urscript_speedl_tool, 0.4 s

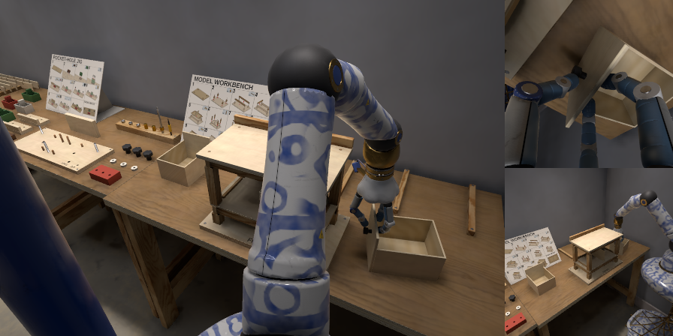R 280 584 592, 9 100 -2, 97 -10 -22, 29, tips 0 -22 147, 19 11 146, -20 11 146. Base. Camera 697, -3 56 83, 100 5 0

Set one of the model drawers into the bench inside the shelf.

speedl(in_tool([0.000, 0.000, 0.000, 0.00, 0.00, 0.00]), a=5)
rq_move(221)
set_thumb([0.000, 0.040, -0.009])
set_index([0.000, 0.000, 0.000])
set_middle([0.000, 0.000, 0.000])
set_base([0.000, 0.000, 0.000])
